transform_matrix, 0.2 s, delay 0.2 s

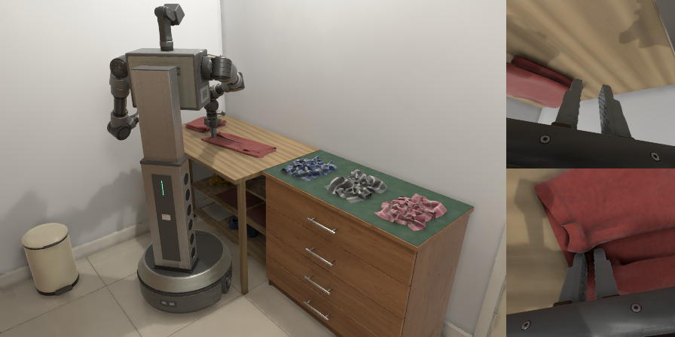R 528 -51 796, 3 -2 -100, -47 -89 0, 11. L 479 204 896, 59 1 -81, -1 100 0, 22. Base. Camera -1811 -829 1670, 89 20 -41, 21 -98 -2
right matrix: 0.885 -0.465 0.031 0.528 -0.465 -0.885 -0.016 -0.051 0.035 0.000 -0.999 0.796; gripper: 0.011
left matrix: -0.808 -0.007 0.589 0.479 -0.004 1.000 0.006 0.204 -0.589 0.002 -0.808 0.896; gripper: 0.022
base: 0.000 0.000 0.000

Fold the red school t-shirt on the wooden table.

right matrix: 0.885 -0.465 0.031 0.526 -0.464 -0.885 -0.018 -0.056 0.036 0.001 -0.999 0.794; gripper: 0.001
